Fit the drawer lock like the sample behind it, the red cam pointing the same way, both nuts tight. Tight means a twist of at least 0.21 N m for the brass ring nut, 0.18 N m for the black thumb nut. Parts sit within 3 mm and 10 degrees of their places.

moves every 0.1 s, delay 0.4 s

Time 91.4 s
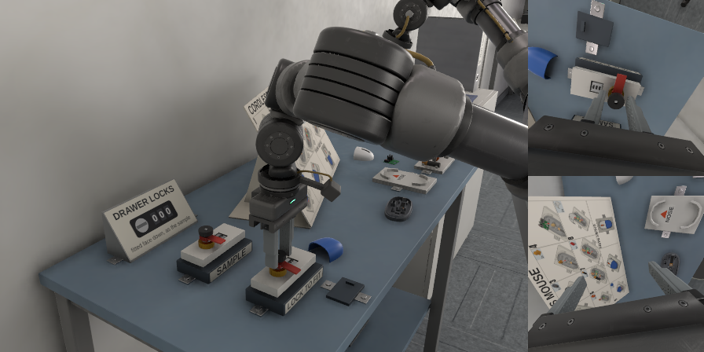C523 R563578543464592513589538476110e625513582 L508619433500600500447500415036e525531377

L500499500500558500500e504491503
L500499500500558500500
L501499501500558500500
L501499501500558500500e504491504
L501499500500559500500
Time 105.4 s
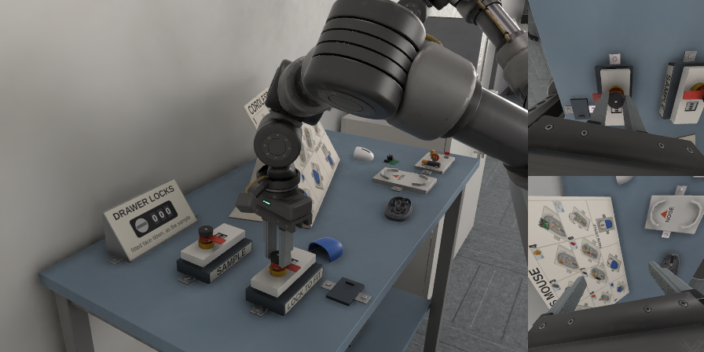C523 R563578543464592513589538476110e625513582 L508619433500600500450500587025e528524379

L501499500500554500500e499502499
L501499500500554500500
L501499499500554500500
L501499499500554500500e500500499
L501499499500555500500
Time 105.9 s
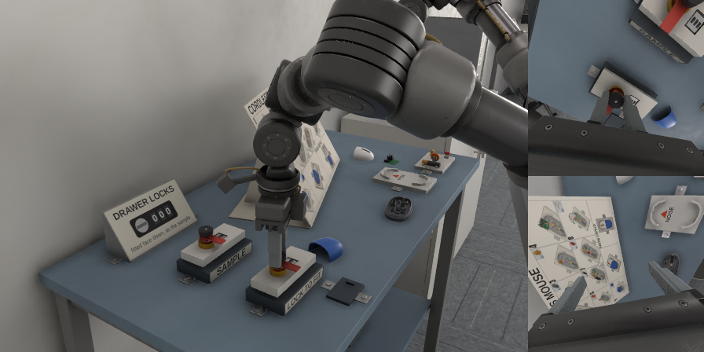C523 R563578543464592513589538476110e625513582 L508619433500600500535500594025e528524379

L501499499500556500500
L501499500501557500500e501498500
L501499500500555500500e498504497
L501499500500551500500
L501499500500534500500
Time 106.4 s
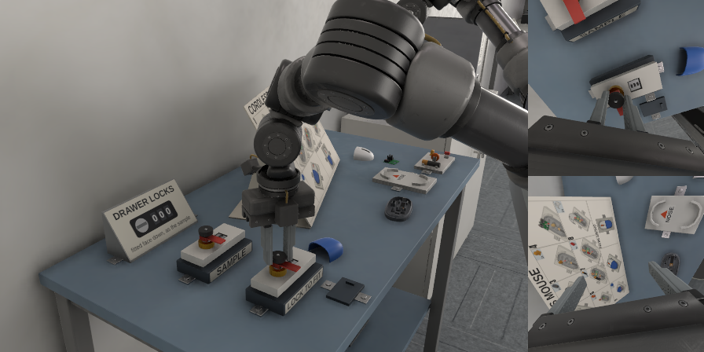C523 R563578543464592513589538476110e625513582 L508619433500600500599500516026e528524380

hold
L501499501500504500500
hold
L501499500500502500535
hold
